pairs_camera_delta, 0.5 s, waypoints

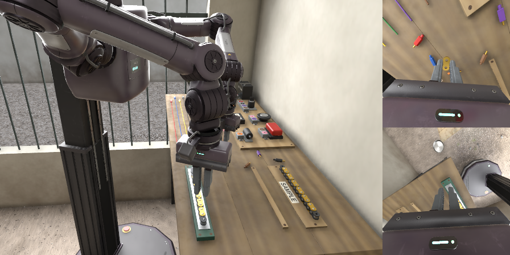R 24 139 638, -2 90 44, -95 -16 28, 10. L 121 61 1095, -2 90 43, 83 26 -49, 15. Base. Camera 596, 2 -90 -44

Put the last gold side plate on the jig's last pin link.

R: position x=+0 y=+1 z=-1 rotation rx=+0.1 ry=+0.0 rz=-0.1 | L: position x=-76 y=+39 z=-98 rotation rx=+1.1 ry=-23.4 rz=-11.2 grip=-15 | base forward=+0 left=+0 turn_left=+0.0
